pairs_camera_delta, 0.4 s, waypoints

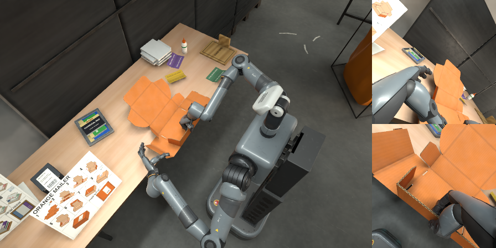R 24 36 1502, 33 62 71, -80 -21 56, 0, tips 17 38 121, 24 53 123, 6 54 121, -13 53 120. L -161 134 1331, 42 -69 59, 91 28 -31, 96, tips 17 29 113, 31 -122 113, 6 -125 113, -20 -122 111. Base. Camera 2237, -4 -51 -86

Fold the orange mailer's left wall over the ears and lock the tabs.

R: position x=+0 y=+1 z=+1 rotation rx=-0.1 ry=+0.2 rz=-0.1 grip=+1 thumb thumb_x=+3 thumb_y=+16 thumb_z=-6 index index_x=-1 index_y=-8 index_z=-2 middle middle_x=+0 middle_y=-5 middle_z=-2 ring ring_x=+0 ring_y=-1 ring_z=+0 | L: position x=+81 y=+34 z=-27 rotation rx=+3.9 ry=+9.2 rz=-6.3 thumb thumb_x=+0 thumb_y=-11 thumb_z=+6 index index_x=-1 index_y=+9 index_z=+6 middle middle_x=+0 middle_y=+10 middle_z=+7 ring ring_x=+1 ring_y=+9 ring_z=+6 | base forward=+0 left=+0 turn_left=+0.0
